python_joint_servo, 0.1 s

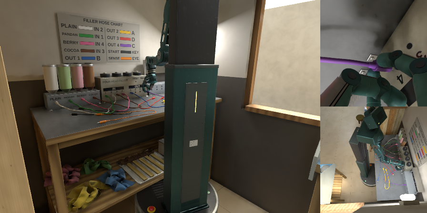R joints -3 12 78 -3 -104 -15, 481 36 48, 41 15 -90, 86 27 44, 22, tips 0 29 106, 12 7 150, -13 7 150. Torso joints 792. Base. Camera -889 458 298, 90 -35 -25, -36 -93 1
arm.servo_j([-0.058, 0.213, 1.358, -0.046, -1.814, -0.259])
arm.gripper.move(0.022)
arm.move_thumb(0.000, 0.029, 0.106)
arm.move_index(0.012, 0.007, 0.150)
arm.move_middle(-0.013, 0.007, 0.150)
torso.move(0.792)
base.move(0.000, 0.000, 0.000)

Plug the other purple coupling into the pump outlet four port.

arm.servo_j([-0.065, 0.220, 1.349, -0.054, -1.810, -0.250])
arm.gripper.move(0.007)
arm.move_index(-0.009, -0.006, 0.135)
arm.move_middle(0.009, -0.006, 0.135)
